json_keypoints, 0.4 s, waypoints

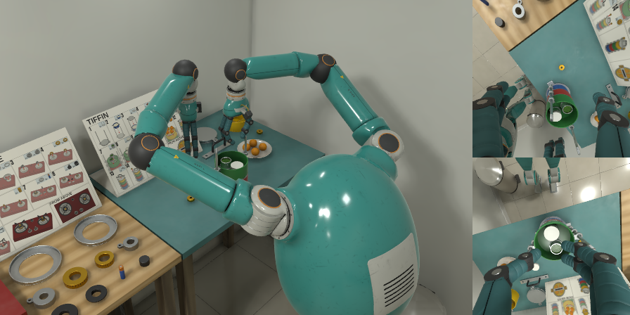R 422 49 1128, 0 -1 -100, 4 100 -1, 31, tips 0 -25 145, 12 23 146, -12 23 146. L 463 203 1149, 1 0 -100, 90 -43 1, 126, tips 0 75 146, 12 -74 147, -12 -74 147. Base. Camera -633 823 1945, 66 -49 -57, -59 -81 0
{"right": {"points": [422.2, 50.0, 1247.7, 420.8, 23.4, 1128.0, 422.9, 74.0, 1127.4], "thumb": [0.0, -24.5, 145.4], "index": [11.5, 23.3, 146.4], "middle": [-11.5, 23.2, 146.5]}, "left": {"points": [462.1, 203.2, 1268.8, 529.5, 171.7, 1149.6, 397.5, 234.3, 1148.0], "thumb": [0.0, 75.3, 145.6], "index": [11.5, -73.9, 146.7], "middle": [-11.5, -73.6, 146.6]}, "base": [0.0, 0.0, 0.000]}

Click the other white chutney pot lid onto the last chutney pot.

{"right": {"points": [477.2, 52.3, 1240.9, 478.0, 11.1, 1121.3, 476.1, 91.1, 1120.5], "thumb": [0.0, -39.5, 145.4], "index": [11.5, 38.3, 146.4], "middle": [-11.5, 38.2, 146.5]}, "left": {"points": [462.1, 203.2, 1268.6, 529.4, 171.7, 1149.4, 397.4, 234.3, 1147.8], "thumb": [0.0, 74.6, 145.4], "index": [11.5, -73.1, 146.6], "middle": [-11.5, -73.7, 146.5]}, "base": [-0.2, 0.0, 0.000]}
